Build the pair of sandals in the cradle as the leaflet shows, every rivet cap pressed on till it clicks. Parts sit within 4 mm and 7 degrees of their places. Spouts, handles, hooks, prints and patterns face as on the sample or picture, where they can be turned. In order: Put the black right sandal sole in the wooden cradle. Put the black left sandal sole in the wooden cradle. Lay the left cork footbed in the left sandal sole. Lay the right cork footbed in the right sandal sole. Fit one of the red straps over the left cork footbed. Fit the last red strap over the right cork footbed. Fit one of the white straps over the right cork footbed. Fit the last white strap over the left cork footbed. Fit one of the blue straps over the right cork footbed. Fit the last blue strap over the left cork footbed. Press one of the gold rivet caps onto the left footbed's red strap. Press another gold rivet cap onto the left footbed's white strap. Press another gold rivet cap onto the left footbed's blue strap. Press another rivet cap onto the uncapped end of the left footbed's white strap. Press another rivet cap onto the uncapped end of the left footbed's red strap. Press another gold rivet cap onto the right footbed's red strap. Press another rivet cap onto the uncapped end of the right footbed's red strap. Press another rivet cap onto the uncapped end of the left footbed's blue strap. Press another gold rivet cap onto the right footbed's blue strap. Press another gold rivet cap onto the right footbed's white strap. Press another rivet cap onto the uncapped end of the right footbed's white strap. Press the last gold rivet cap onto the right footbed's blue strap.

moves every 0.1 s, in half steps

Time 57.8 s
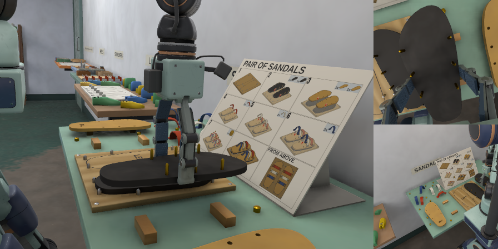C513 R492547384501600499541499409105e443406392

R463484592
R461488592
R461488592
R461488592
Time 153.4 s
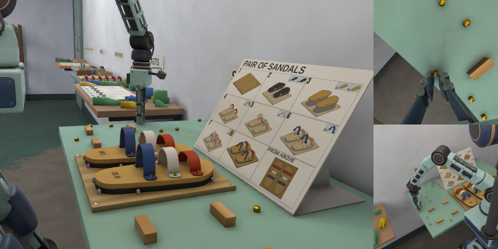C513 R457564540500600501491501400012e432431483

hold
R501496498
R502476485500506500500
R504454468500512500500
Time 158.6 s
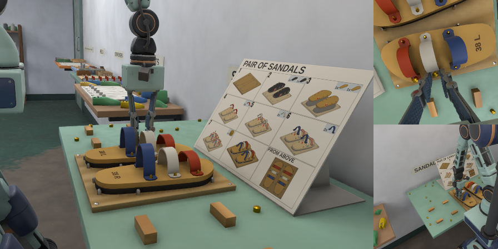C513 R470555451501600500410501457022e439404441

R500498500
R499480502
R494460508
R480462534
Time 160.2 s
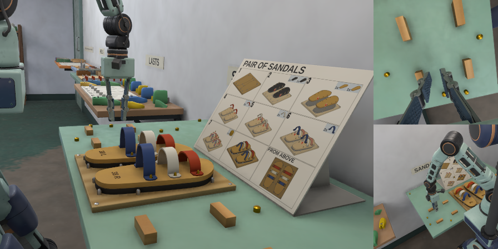C513 R442554506501600500409500458024e414409471

R459510584
R461510576
R471508559
R484504533
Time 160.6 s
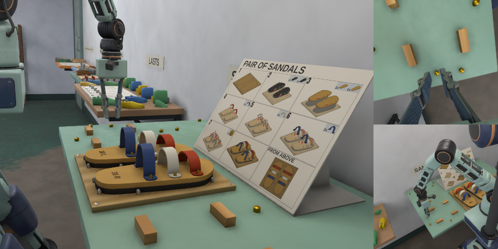C513 R433556525500600500409500458025e408415480

hold
R500500500
R502500500
hold
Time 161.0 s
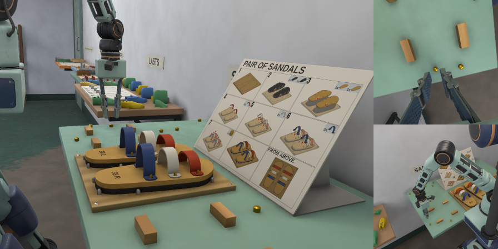C513 R432556526500600500409500458025e408415480

hold
R500510500
R500522500
R500528500
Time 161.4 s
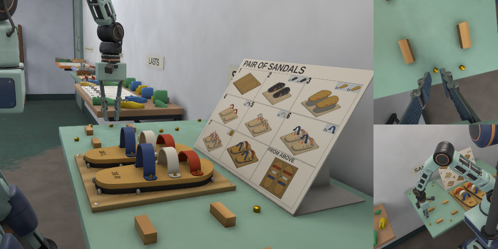C513 R432560526500600500409500458025e408417481

R500526500
R500522500
R498516500
R498508500
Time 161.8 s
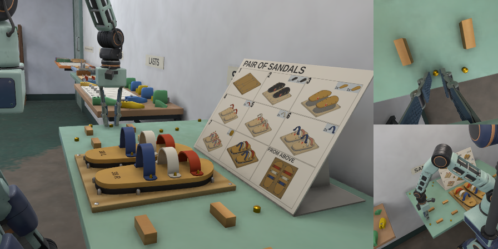C513 R432564526500600500409500458024e409420484

hold
hold
R500500500500500500475
hold
hold
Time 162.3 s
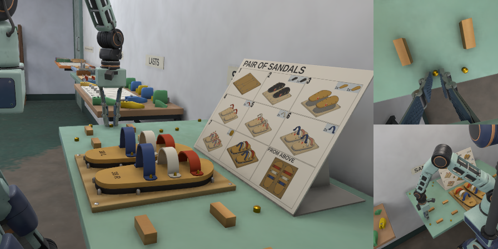C513 R432564526500600500409500458015e409420484

hold
hold
hold
R503500495
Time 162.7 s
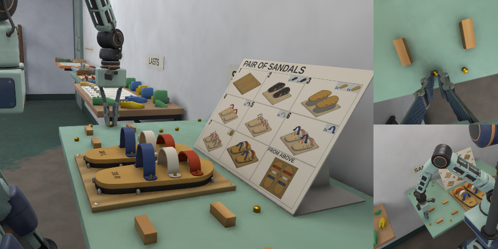C513 R432564526500600500409500458012e409420484

R511494470
R518486442
R527478419
R530478406
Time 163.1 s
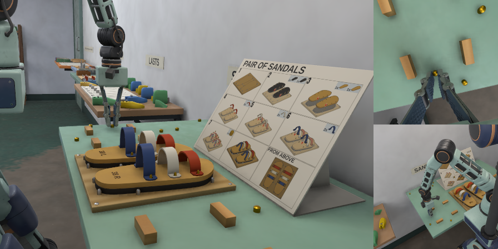C513 R436561514501600501409501458012e413415478

R533478401
R533476401
R533476401
R533478401
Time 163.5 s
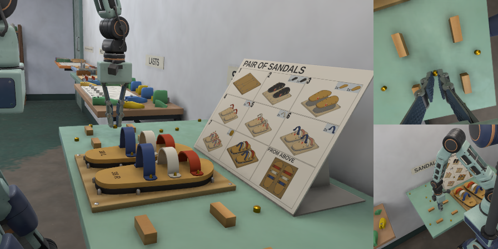C513 R443556493501600501409501458012e419406465

R533478401
R531478401
R531478401
R532478399
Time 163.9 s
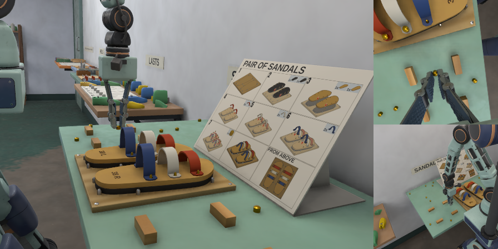C513 R451551471501600501409501458012e424400450

R532480399
R531486403e517486436
R526504421
R520516441
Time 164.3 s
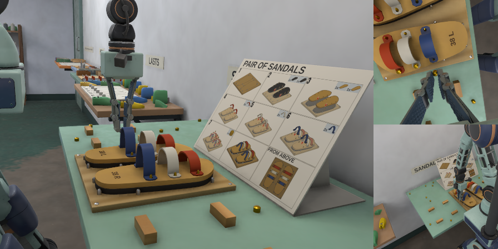C513 R457549450501600501409501458012e428397437

R511514468
hold
R500500500
hold
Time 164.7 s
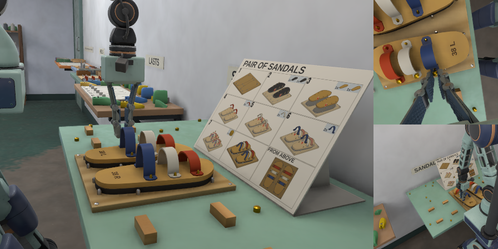C513 R458550446501600500409501458012e430398436

hold
hold
R502502500
R503506497
R503510495
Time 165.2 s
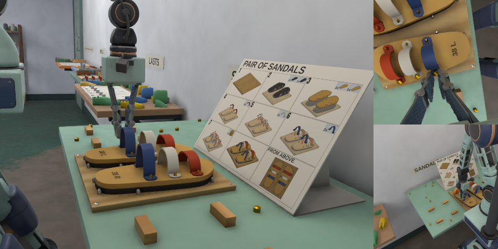C513 R459551445501600500409501458012e431398436

R501510498
R500510500
R498510500
R498510500
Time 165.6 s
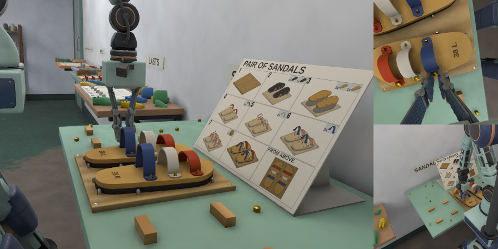C513 R459553445501600500409501458012e434400436

R500512500
R500512500
R500512500
R500514500
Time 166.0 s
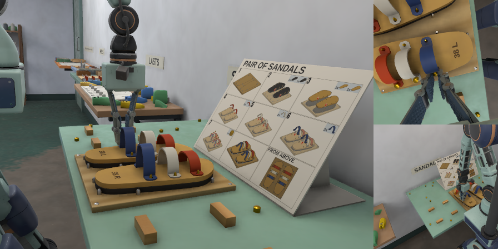C513 R459555445501600500409501458012e435401437

R500520500500498502500
R500524500
R502500500500500500500
R500496500
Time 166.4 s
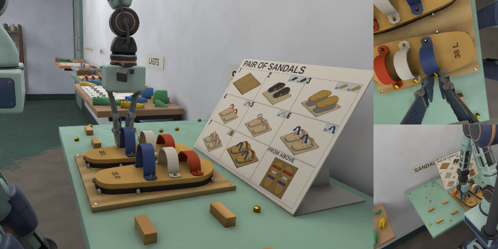C513 R459555445501600500409501458012e436401437

hold
hold
hold
hold
R500498500500500500510
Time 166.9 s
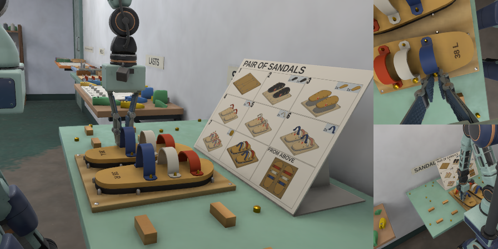C513 R459555445501600500409501458011e436401437

R500498500500500500509
hold
hold
hold
